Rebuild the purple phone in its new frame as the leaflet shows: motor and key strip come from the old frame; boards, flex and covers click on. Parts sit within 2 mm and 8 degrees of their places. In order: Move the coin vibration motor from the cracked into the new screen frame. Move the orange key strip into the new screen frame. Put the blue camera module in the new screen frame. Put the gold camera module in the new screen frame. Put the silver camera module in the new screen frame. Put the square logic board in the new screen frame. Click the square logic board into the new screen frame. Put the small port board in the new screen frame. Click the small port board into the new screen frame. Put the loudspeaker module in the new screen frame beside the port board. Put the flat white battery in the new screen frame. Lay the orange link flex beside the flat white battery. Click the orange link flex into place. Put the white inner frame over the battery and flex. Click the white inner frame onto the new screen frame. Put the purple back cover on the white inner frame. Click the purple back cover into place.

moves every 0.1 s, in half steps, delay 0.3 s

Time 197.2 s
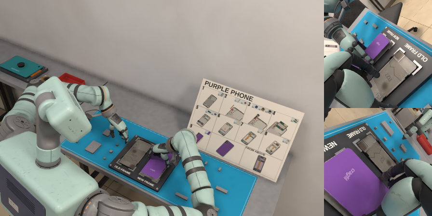C541 R512754464500600503413499549048t513498605i513580606m505537556e547727384 L472740481500600500413500549035t513493604i513428605m505464563e384708516

hold
Rt500503500i500497500
Rt500501500i501500500
Rt500499500i500501500
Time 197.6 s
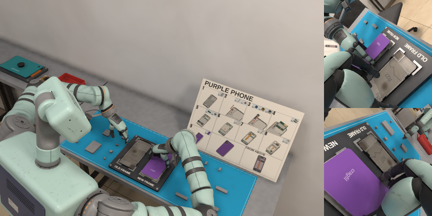C541 R512755464500600503413499549049t513497605i513580606m505537556e546727384 L472740481500600500413500549035t513493604i513428605m505464563e384708516

Rt500499500i500502500
Rt500498500i500502500
Rt500498500i500502500
Rt500497500i500502500
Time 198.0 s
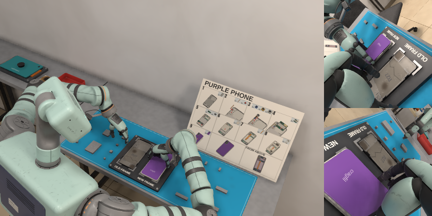C541 R512755464500600503413499549052t513495604i513583605m505537556e546727384 L472740481500600500413500549035t513493604i513428605m505464563e384708516

Ri500502499m500500502
Ri500502499m500500504
Rt500499500m500500505
R500496500i500504499m500500504
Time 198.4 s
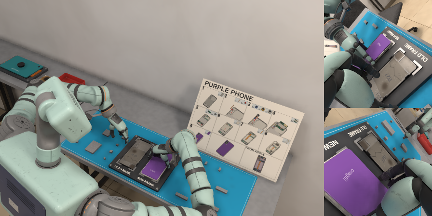C541 R512755464500600503413499549056t512492604i513585605m505537556e546728384 L472740481500600500413500549035t513493604i513428605m505464563e384708516

R500492500m500500503
R498488499
R499484497
R499482497
